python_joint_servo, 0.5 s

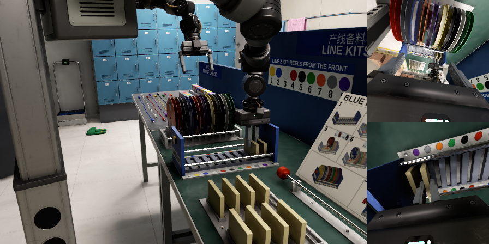R joints 71 3 -117 57 -57 -2 72, 551 -97 55, 1 0 -100, -97 24 -1, 12. L joints 92 42 -107 95 -55 23 42, 523 216 292, -12 -48 -87, 97 -24 0, 110. Torso joints 924. Base. Camera -99 -819 413, 45 85 -28, 88 -47 -3
right.servo_j([1.244, 0.045, -2.041, 0.990, -0.987, -0.031, 1.257])
right.gripper.move(0.012)
left.servo_j([1.612, 0.741, -1.862, 1.655, -0.963, 0.410, 0.742])
left.gripper.move(0.110)
torso.move(0.924)
base.move(0.000, 0.000, 0.000)

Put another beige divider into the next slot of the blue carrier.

right.servo_j([1.273, 0.138, -2.020, 1.137, -1.000, -0.080, 1.286])
right.gripper.move(0.022)
left.servo_j([1.613, 0.740, -1.861, 1.658, -0.964, 0.407, 0.746])
